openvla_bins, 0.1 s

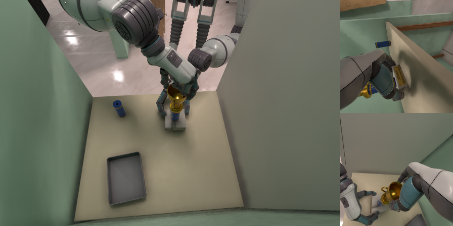R 28 -76 588, -1 47 88, 87 45 -23, 43, tips 20 15 153, 21 101 155, 8 56 79. L 23 -6 788, 4 100 1, 100 -4 4, 81, tips 20 -7 153, 29 -111 154, 5 -106 154. Base. Camera 723, 2 -47 -88

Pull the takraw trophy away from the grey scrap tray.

128 129 128 128 128 128 93 128 128 128 128 128 128 128 128 128 128 128 128 128 128 128 142 128 128 128 128 128 128 128 128 128 128 128 128
